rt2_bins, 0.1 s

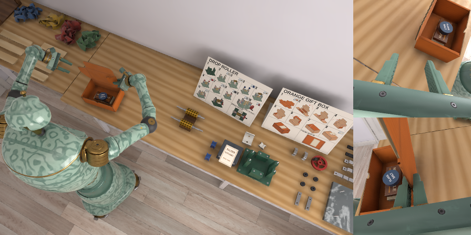R 555 -68 144, 3 85 -53, 100 -3 1, 6. L 562 250 168, 14 -72 -68, -98 -19 -1, 50. Base. Camera -140 -699 1527, 38 13 -92, 28 -96 -2

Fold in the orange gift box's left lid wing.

0 128 128 128 128 128 128 255 142 122 128 120 128 130 140 128 128 128
